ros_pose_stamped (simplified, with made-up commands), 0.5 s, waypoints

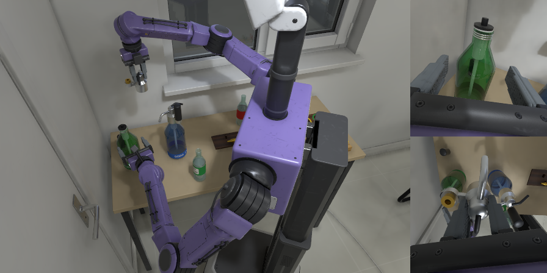R 599 -199 424, -1 0 -100, -69 -73 1, 31. L 592 -30 193, 77 -62 -14, -63 -78 0, 94. Base. Camera 30 630 1075, 24 -65 -72, -95 -32 -2
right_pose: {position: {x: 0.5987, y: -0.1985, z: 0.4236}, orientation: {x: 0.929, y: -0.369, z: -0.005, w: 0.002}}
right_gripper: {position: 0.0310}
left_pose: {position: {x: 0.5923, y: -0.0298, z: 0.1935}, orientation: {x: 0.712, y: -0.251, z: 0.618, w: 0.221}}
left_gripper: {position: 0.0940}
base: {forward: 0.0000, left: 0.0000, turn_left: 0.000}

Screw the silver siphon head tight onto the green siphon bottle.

right_pose: {position: {x: 0.6411, y: -0.1271, z: 0.3773}, orientation: {x: 0.992, y: 0.123, z: 0.001, w: 0.002}}
right_gripper: {position: 0.0002}
left_pose: {position: {x: 0.5922, y: -0.0297, z: 0.1938}, orientation: {x: 0.711, y: -0.251, z: 0.618, w: 0.221}}
base: {forward: 0.0001, left: 0.0000, turn_left: 0.000}
